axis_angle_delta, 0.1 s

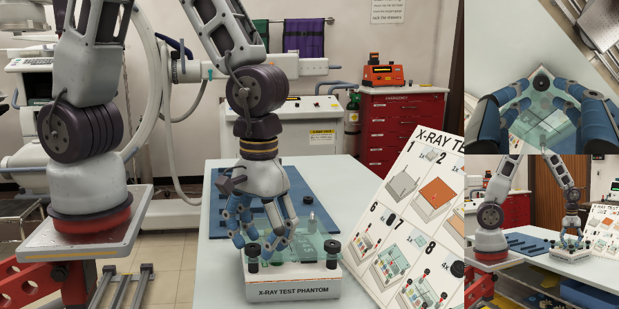R 613 -211 100, 0 0 -100, -70 72 0, 38, tips 18 -27 146, 18 27 146, -18 26 146, -18 -26 147. Base. Camera 540 -774 405, 5 96 -26, 100 -6 -3

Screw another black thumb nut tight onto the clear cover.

position: -0.1 0.0 -0.1; rotation: 0.11 0.05 -0.99 0.1; gripper: 2.5; thumb: 0.0 0.8 0.0; index: 0.0 -0.8 0.0; middle: 0.0 -0.7 0.0; ring: 0.0 0.8 0.0
base: 0.0 0.0 0.0
